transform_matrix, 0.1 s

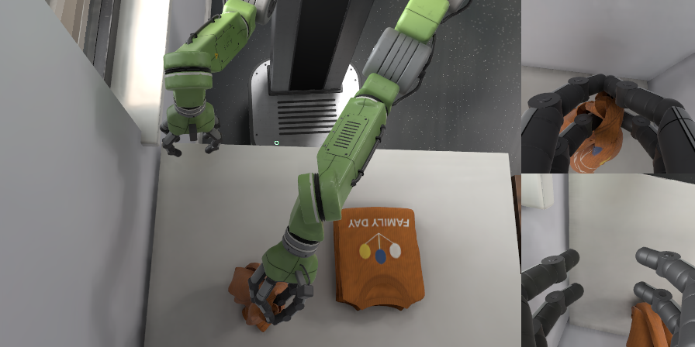R 380 -350 225, 19 -11 -98, -10 99 -13, 50, tips 18 -33 146, 18 33 146, -18 33 146, -18 -33 146. L 734 -200 312, 69 -34 -64, -14 -93 34, 0, tips 18 2 146, 18 -7 148, -18 -5 147, -18 13 146. Base. Camera 705 -216 1203, -25 1 -97, 5 100 0
right matrix: -0.977 -0.103 0.186 0.380 -0.125 0.986 -0.110 -0.350 -0.172 -0.131 -0.976 0.225; gripper: 0.050; thumb: 0.018 -0.033 0.146; index: 0.018 0.033 0.146; middle: -0.018 0.033 0.146; ring: -0.018 -0.033 0.146
left matrix: 0.712 -0.139 0.688 0.734 0.144 -0.931 -0.336 -0.200 0.687 0.338 -0.643 0.312; gripper: 0.000; thumb: 0.018 0.002 0.146; index: 0.018 -0.007 0.148; middle: -0.018 -0.005 0.147; ring: -0.018 0.013 0.146
base: 0.000 0.000 0.000

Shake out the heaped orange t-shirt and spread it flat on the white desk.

right matrix: -0.978 -0.120 0.170 0.376 -0.138 0.986 -0.097 -0.351 -0.156 -0.118 -0.981 0.219
left matrix: 0.745 -0.127 0.654 0.705 0.128 -0.936 -0.328 -0.197 0.654 0.328 -0.681 0.283; thumb: 0.019 -0.021 0.131; index: 0.018 0.029 0.123; middle: -0.018 0.028 0.125; ring: -0.018 -0.021 0.127
